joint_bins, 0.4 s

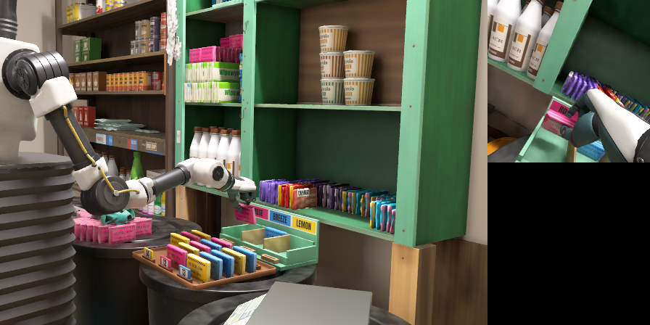R joints 22 15 88 16 -41 13, 636 -319 766, 44 15 -88, 89 -19 41, 6, tips 15 31 124, 16 59 125, 7 45 63, -10 42 56, -22 41 51. Torso joints 263. Base. Camera -635 -1417 1087, 75 65 -11, 66 -75 2

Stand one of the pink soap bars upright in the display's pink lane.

138 126 110 129 138 122 0 128 128 128 128 128 128 128 128 128 128 128 128 128 128 128 128 128 128 128
